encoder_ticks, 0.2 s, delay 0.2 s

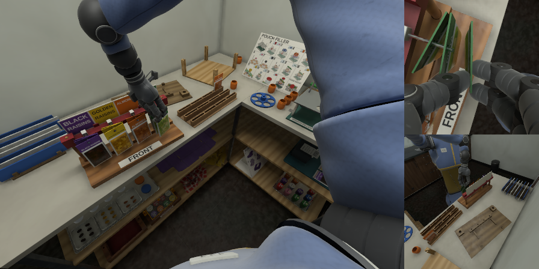R joints 123 14 -117 113 -72 17 -34, 683 -14 188, 10 -17 -98, -79 -61 2, 0, tips 0 -12 176, 15 8 178, -15 9 178. Torso joints 639. Base. Camera 132 -27 634, 64 -21 -73, -32 -95 0
3449,2203,712,3328,1230,2247,1657,0,0,-12,176,15,8,178,-15,9,178,639,0,0,2048

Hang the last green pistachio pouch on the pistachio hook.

3448,2203,713,3324,1232,2247,1652,0,0,-5,173,15,2,175,-15,3,176,639,0,0,2048
